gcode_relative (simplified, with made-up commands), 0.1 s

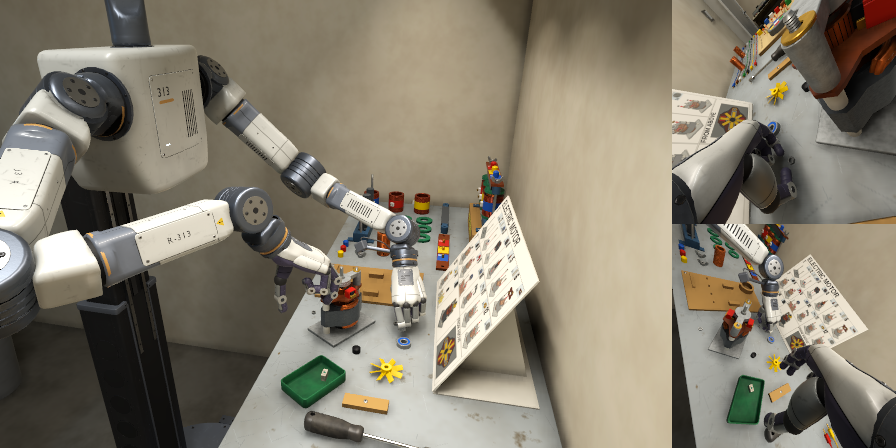R 444 -177 197, -2 -1 -100, 78 63 -2, 66, tips 15 5 124, 24 88 126, 6 86 126, -10 40 66, -22 39 59. L 598 64 0, 7 1 -100, -18 98 0, 10, tips 17 -30 106, 18 -64 108, 6 -45 70, -10 -40 64, -21 -39 58. Base. Camera 668 -846 644, -22 89 -39, 97 24 -1

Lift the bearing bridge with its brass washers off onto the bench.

T1 G91 G1 X0.9 Y12.9 Z1.2 A0.1 B0.1 C6.9 S62.4
T1 M100 (thumb) 0.1 8.7 0.0
T1 M100 (index) -1.0 -6.7 0.0
T1 M100 (middle) 0.1 -6.1 -0.7
T1 M100 (ring) 0.0 0.2 -1.3
T2 G91 G1 X-0.4 Y-0.1 Z3.0 A0.0 B0.0 C0.0 S10.6
